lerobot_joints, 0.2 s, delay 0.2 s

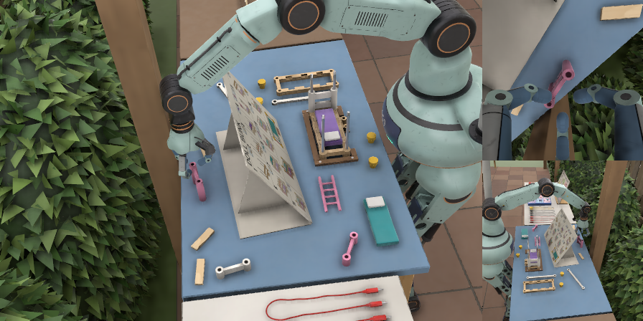R joints -7 59 62 -1 54 -7, 640 77 102, 1 0 -100, 97 24 1, 34, tips 0 -25 132, 22 13 133, -22 13 132. Torso joints 308. Base. Camera 490 1123 1164, 1 -70 -71, -99 8 -10
{"j1.pos": -6.7, "j2.pos": 58.9, "j3.pos": 61.7, "j4.pos": -0.8, "j5.pos": 53.5, "j6.pos": -6.7, "grip.pos": 24, "thumb_x.pos": 0.0, "thumb_y.pos": -25.2, "thumb_z.pos": 132.4, "index_x.pos": 21.6, "index_y.pos": 12.7, "index_z.pos": 132.6, "middle_x.pos": -21.7, "middle_y.pos": 12.5, "middle_z.pos": 132.3, "t1.pos": 308.0, "forward.pos": 0.0, "left.pos": 0.0, "turn_left.pos": 0.0}

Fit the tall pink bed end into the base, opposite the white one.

{"j1.pos": -6.5, "j2.pos": 61.3, "j3.pos": 61.4, "j4.pos": -0.8, "j5.pos": 51.5, "j6.pos": -6.4, "grip.pos": 24, "thumb_x.pos": 0.0, "thumb_y.pos": -25.1, "thumb_z.pos": 132.4, "index_x.pos": 21.7, "index_y.pos": 12.7, "index_z.pos": 132.6, "middle_x.pos": -21.8, "middle_y.pos": 12.6, "middle_z.pos": 132.2, "t1.pos": 307.9, "forward.pos": 0.0, "left.pos": -0.2, "turn_left.pos": 0.0}
